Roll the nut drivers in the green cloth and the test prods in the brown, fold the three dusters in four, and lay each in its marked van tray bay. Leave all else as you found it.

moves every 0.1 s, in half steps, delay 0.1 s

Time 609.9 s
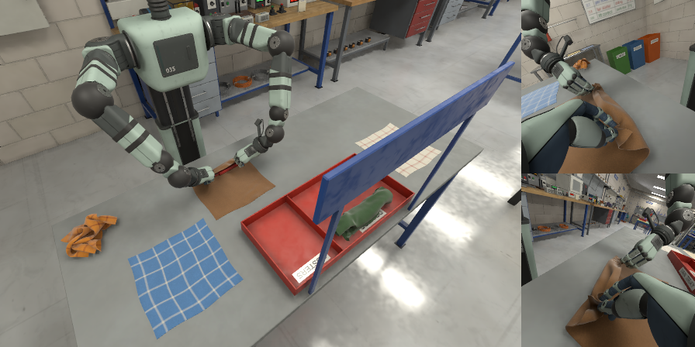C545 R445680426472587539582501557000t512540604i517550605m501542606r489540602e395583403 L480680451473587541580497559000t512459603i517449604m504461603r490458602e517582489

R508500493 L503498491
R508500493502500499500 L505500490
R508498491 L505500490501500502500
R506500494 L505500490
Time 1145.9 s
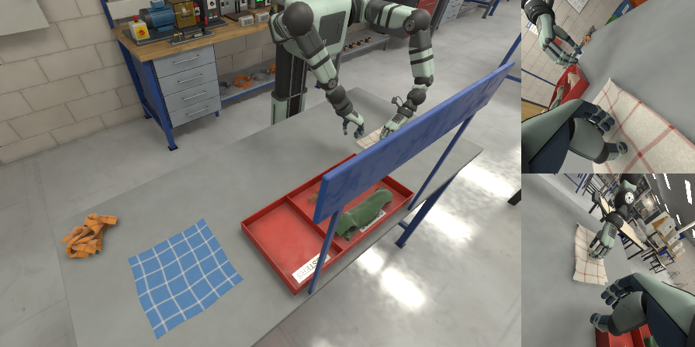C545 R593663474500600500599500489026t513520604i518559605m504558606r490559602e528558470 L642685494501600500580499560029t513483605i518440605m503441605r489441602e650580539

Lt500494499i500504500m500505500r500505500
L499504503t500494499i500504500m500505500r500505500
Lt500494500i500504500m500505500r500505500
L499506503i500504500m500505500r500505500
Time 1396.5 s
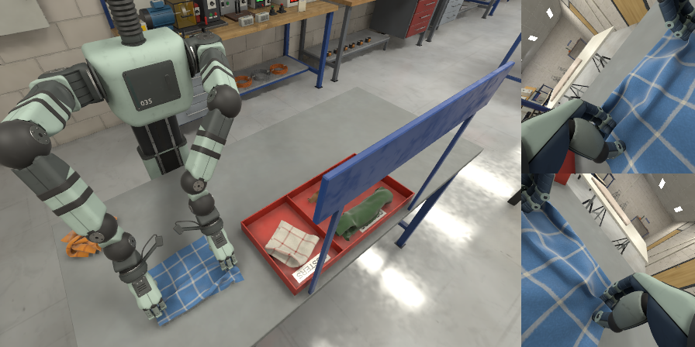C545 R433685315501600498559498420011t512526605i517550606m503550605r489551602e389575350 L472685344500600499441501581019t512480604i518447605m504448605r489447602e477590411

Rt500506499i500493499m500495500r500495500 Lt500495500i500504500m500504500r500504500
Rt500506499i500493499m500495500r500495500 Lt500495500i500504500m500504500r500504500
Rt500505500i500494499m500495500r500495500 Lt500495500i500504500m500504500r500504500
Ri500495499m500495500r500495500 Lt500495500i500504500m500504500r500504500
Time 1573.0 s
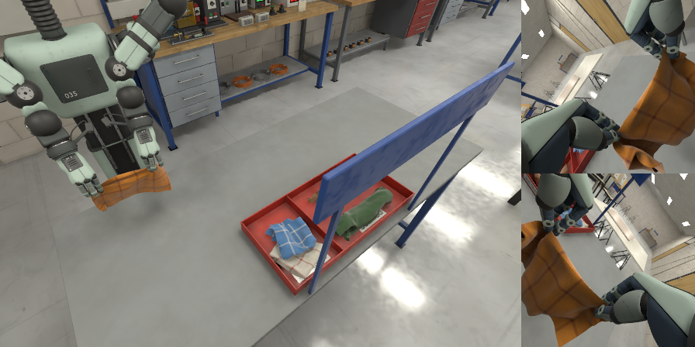C545 R390632372501600500571499429000t512530606i518542606m503544606r489539602e332527397 L422631394500600500454501589000t513466605i519457606m506458605r489462603e441542460

R472590484 L470592485
R483540480 L484540482500500500500
hold
hold
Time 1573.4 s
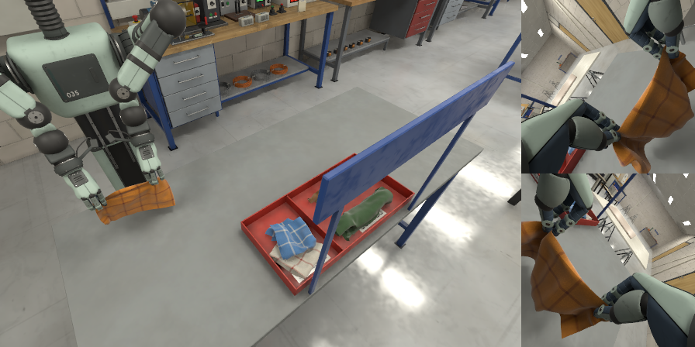C545 R387646370500600500570500429000t512530606i518542606m503544606r489539602e337535390 L419646392500600500455500589000t513466605i519457606m506458605r489462603e439550450

L497494511
hold
hold
hold
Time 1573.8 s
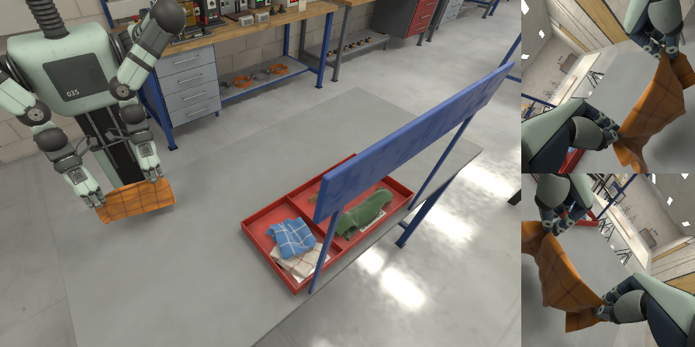C545 R386645372500600499571500429000t512530606i518542606m503544606r489539602e337535390 L418646394500600499455501589000t513466605i519457606m506458605r489462603e439550450

R497502497 L499500496
R497502497 L497500497
R497500499
hold
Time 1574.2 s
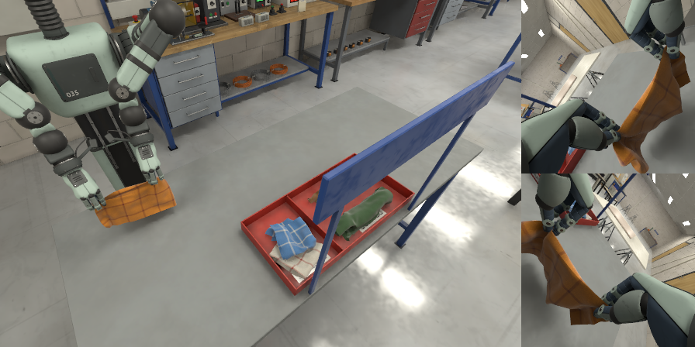C545 R386646370500600500570500429000t512530606i518542606m503544606r489539602e337535390 L418646392500600500455500589000t513466605i519457606m506458605r489462603e439550450

hold
hold
hold
hold
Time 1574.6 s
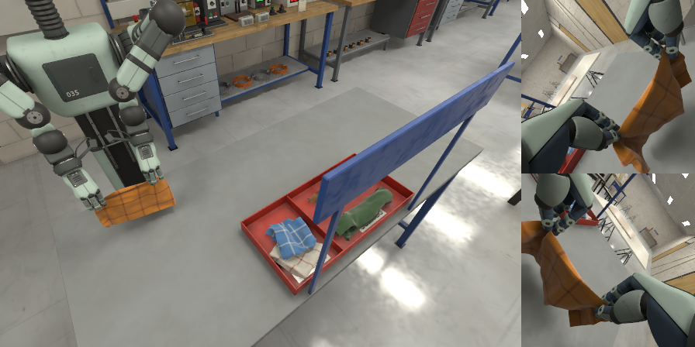C545 R386646370500600500570500429000t512530606i518542606m503544606r489539602e337535390 L418646392500600500455500589000t513466605i519457606m506458605r489462603e439550450

hold
hold
hold
hold
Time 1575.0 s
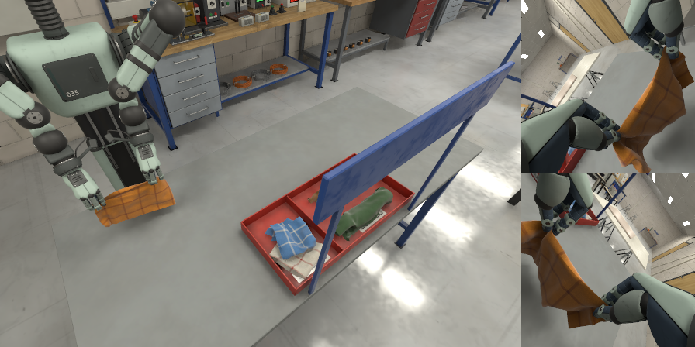C545 R386646370500600500570500429000t512530606i518542606m503544606r489539602e337535390 L418646392500600500455500589000t513466605i519457606m506458605r489462603e439550450

hold
hold
hold
hold
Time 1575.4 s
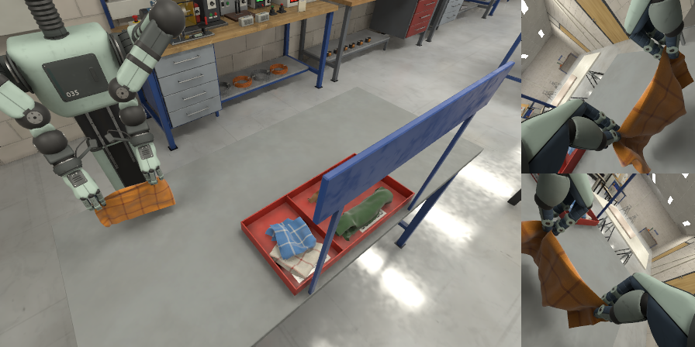C545 R386646370500600500570500429000t512530606i518542606m503544606r489539602e337535390 L418646392500600500455500589000t513466605i519457606m506458605r489462603e439550450

hold
hold
hold
hold
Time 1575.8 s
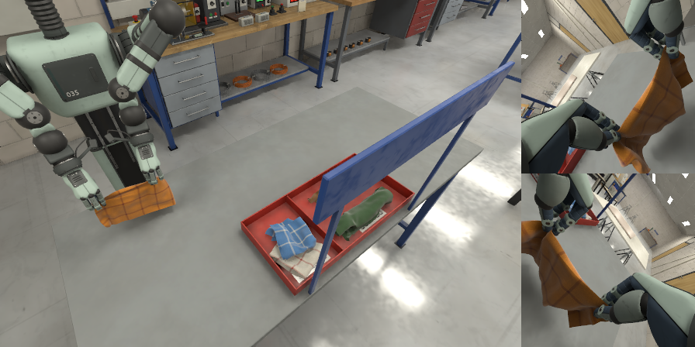C545 R386646370500600500570500429000t512530606i518542606m503544606r489539602e337535390 L418646392500600500455500589000t513466605i519457606m506458605r489462603e439550450

hold
R499510498503500501500 L501510497503498501500
R503522495503502503500 L503522495505498503500
R504526492506502504500 L504528492507498502500
R504526492506502504500 L506528494507498502500e507528489
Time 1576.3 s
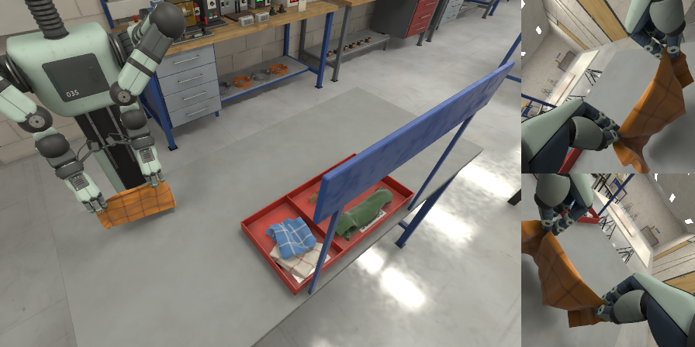C545 R387650369498600502570503429000t512530606i518542606m503544606r489539602e339538388 L419650391499600503453497588000t513466605i519457606m506458605r489462603e439553448

R503522491505500503500 L506524492505500503500
R503518489503500503500 L505518488503500503500
R502516487503500503500 L504516486503500501500
R504516486503500503500 L504518486504500501500
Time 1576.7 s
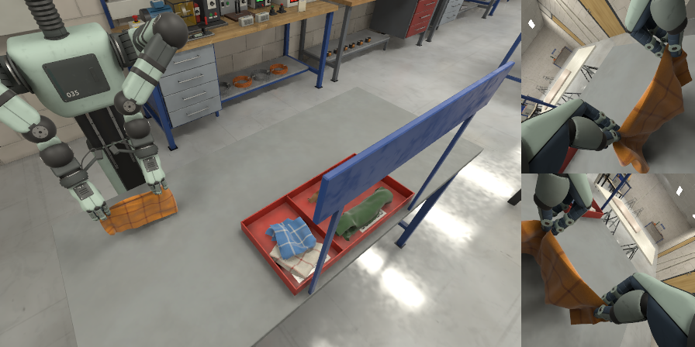C545 R388654367495600505570507428000t512530606i518542606m503544606r489539602e340542386 L420654389497600506453493588000t513466605i519457606m506458605r489462603e440557446

R505516484503500503500 L506516485505500503500
R507514483503500503500 L508512485503500503500
R506512485503500503500 L508512485503500501500
R506512485 L508512485504500501500
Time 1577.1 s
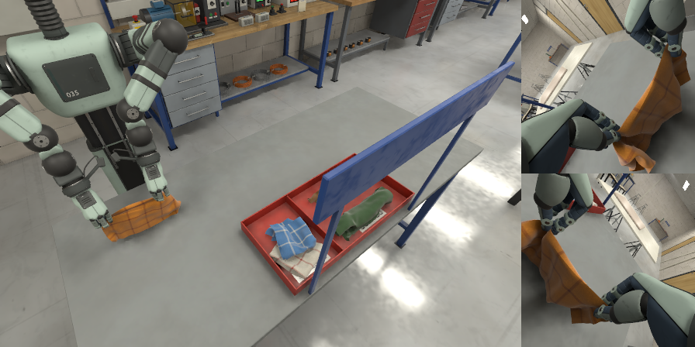C545 R390658363492599508569511429000t512530606i518542606m503544606r489539602e341546383 L422658385495599509454489588000t513466605i519457606m506458605r489462603e439561444

R505512484503500503500 L505512484505500503500
R507512483503500503500 L505512484
R507514483 L507514483503500501500
R507516483501500502500 L508514485
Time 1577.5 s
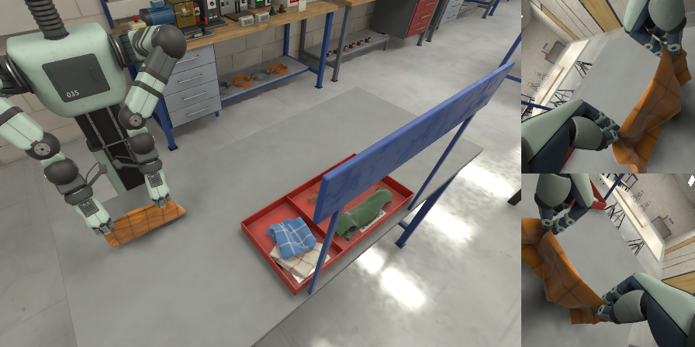C545 R391661359491599510569514429000t512530606i518542606m503544606r489539602e342549382 L423661381494599512454486588000t513466605i519457606m506458605r489462603e439563442

R507514483503500501500 L508516485503500501500
R506514485503500501500 L507516483
R505514484501500502500 L507516483
R507516483501500502500 L508516485502500499500
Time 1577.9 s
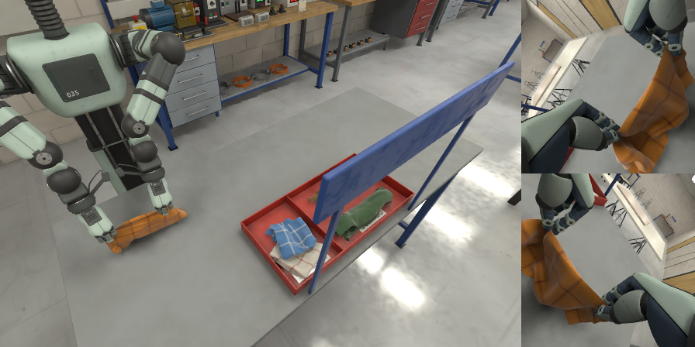C545 R393664356489599511569516429000t512530606i518542606m503544606r489539602e344553380 L425665377493599514454484587000t513466605i519457606m506458605r489462603e437566440

R507516483 L508514485503500501500
R507516483501500502500 L507516483
R509518482503500503500 L507520483503500501500
R509522482 L509522482503500501500
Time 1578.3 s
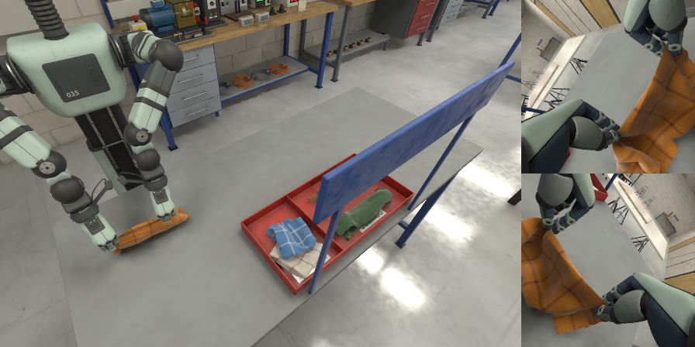C545 R395669351487598513569518430000t512530606i518542606m503544606r489539602e346559378 L427670373492598516454482587000t513466605i519457606m506458605r489462603e435572437

R508524480503500503500 L508522480503500501500
R508524480503500503500 L508524480504500501500
R508522480503500503500 L509524482505500503500
R508522480 L509522482
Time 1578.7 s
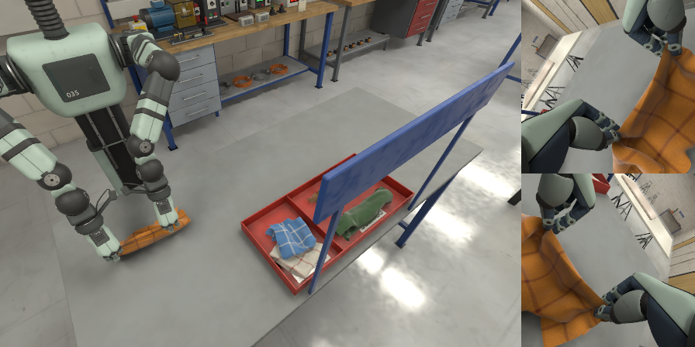C545 R397675346485598516568522430000t512530606i518542606m503544606r489539602e348566377 L429675368490598519454478586000t513466605i519457606m506458605r489462603e432578433

R507520483503500501500 L507518483503500501500
R506516487503500501500 L506516487503500501500
R505512488501500502500 L505516488503500501500
R504514486501500502500 L506514487503500501500
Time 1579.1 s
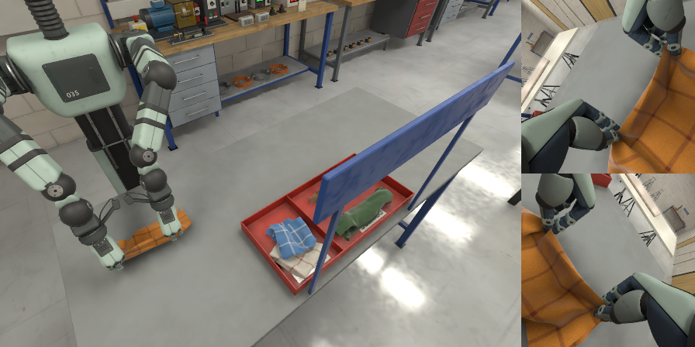C545 R399679343484597517568524431000t512530606i518542606m503544606r489539602e349572376 L431679364489597521454476586000t513466605i519457606m506458605r489462603e429583431

R506514485503500501500 L506514485
R506514485503500501500 L506514485502500499500
R505508484501500502500 L508510485
R507502483 L508504485
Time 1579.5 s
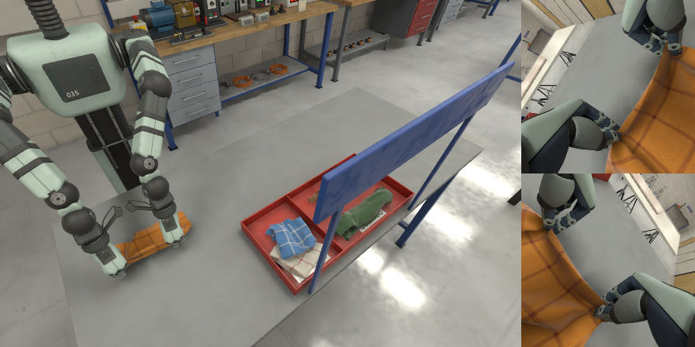C545 R400682339482597519568526431000t512530606i518542606m503544606r489539602e350577376 L433682361489597523455474585000t513466605i519457606m506458605r489462603e425588429

R509502482 L510500484
R510502484 L510500486
R504500492 L504500492
L500498500
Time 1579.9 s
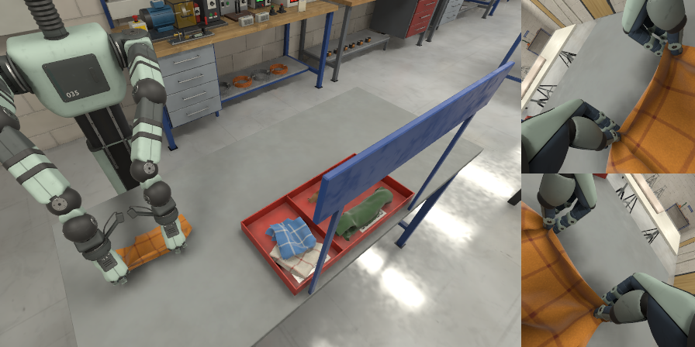C545 R402682335482597518568526431000t512530606i518542606m503543606r489539602e351582377 L435683357489597523455474585000t513466605i519457606m506458605r489462603e420593428

hold
hold
hold
R501498502
Lt503475487i497515493m498507496r500498500
